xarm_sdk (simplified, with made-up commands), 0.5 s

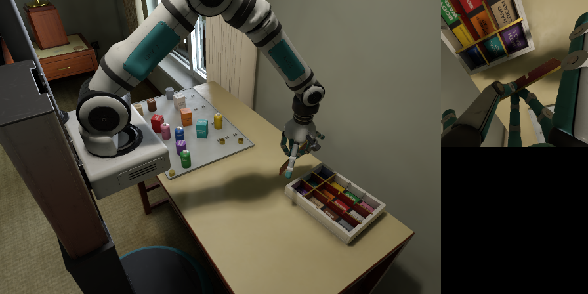R 591 -169 130, 4 3 -100, -29 96 2, 5, tips 0 -5 146, 117 -38 125, 7 11 146, -7 11 146, -118 -38 124. Base. Camera -45 -661 799, 43 64 -64, 83 -55 0
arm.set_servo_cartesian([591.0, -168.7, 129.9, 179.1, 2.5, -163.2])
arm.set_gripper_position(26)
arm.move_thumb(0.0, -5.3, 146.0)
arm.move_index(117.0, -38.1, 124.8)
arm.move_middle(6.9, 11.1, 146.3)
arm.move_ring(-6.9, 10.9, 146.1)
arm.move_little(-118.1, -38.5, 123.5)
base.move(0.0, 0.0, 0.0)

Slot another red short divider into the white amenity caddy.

arm.set_servo_cartesian([627.1, -313.1, 115.7, 179.7, 2.6, -173.7])
arm.set_gripper_position(0)
arm.move_thumb(0.0, 4.0, 141.1)
arm.move_index(117.2, -38.1, 124.7)
arm.move_middle(3.0, 3.2, 141.9)
arm.move_ring(-3.2, 5.5, 142.6)
arm.move_little(-117.5, -38.3, 124.5)
base.move(0.0, 0.1, 0.0)
